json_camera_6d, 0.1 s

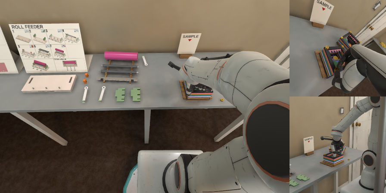R 265 -31 774, 1 58 81, 75 -55 38, 0, tips 25 51 154, 26 82 156, 9 62 102, -14 57 91, -30 56 82. Base. Head 0 54. Camera 1473, 0 -58 -81
{"arm": {"position": [0.265, -0.031, 0.774], "rotation": [-0.666, -0.606, 0.435, 0.746, -0.545, 0.383], "gripper": 0.000, "thumb": [0.025, 0.051, 0.154], "index": [0.026, 0.082, 0.156], "middle": [0.009, 0.062, 0.102], "ring": [-0.014, 0.057, 0.091], "little": [-0.030, 0.056, 0.082]}, "base": [0.000, 0.000, 0.000], "head": [-0.001, 0.949]}

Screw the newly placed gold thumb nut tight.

{"arm": {"position": [0.263, -0.030, 0.775], "rotation": [-0.391, -0.747, 0.537, 0.920, -0.321, 0.224], "gripper": 0.000, "thumb": [0.025, 0.056, 0.151], "index": [0.026, 0.077, 0.154], "middle": [0.009, 0.062, 0.097], "ring": [-0.014, 0.057, 0.087], "little": [-0.030, 0.057, 0.078]}, "base": [0.000, 0.000, 0.000], "head": [-0.001, 0.948]}
